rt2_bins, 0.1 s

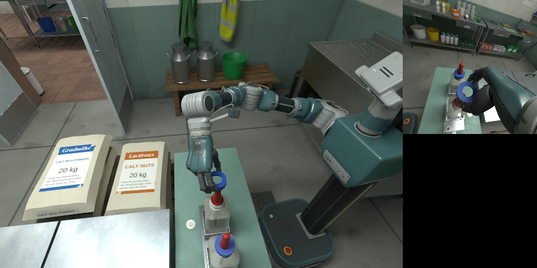R 596 43 371, -31 18 -94, 51 86 0, 50, tips 15 15 124, 24 80 125, 7 79 125, -10 42 56, -22 41 51. Camera 699 354 890, -14 -69 -71, -97 22 -2

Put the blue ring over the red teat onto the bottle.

0 128 128 125 128 128 129 161 128 128 128 128 128 128 128 128 128 128 128 128 128 128 128
